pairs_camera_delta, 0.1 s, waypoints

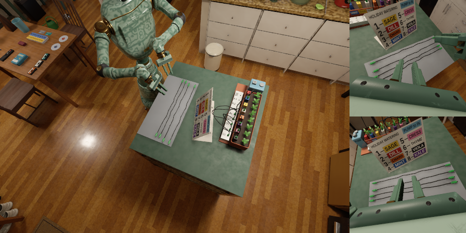R -70 -173 1132, 70 54 46, -43 84 -34, 22. L -38 -316 1192, 39 86 34, -88 45 -13, 23. Base. Camera 2093, -9 -42 -90

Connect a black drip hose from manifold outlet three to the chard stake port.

R: position x=+0 y=+1 z=+1 rotation rx=+0.0 ry=+0.0 rz=-0.1 | L: position x=-1 y=+0 z=+0 rotation rx=+0.7 ry=+0.2 rz=+0.1 | base forward=+3 left=-17 turn_left=+0.9
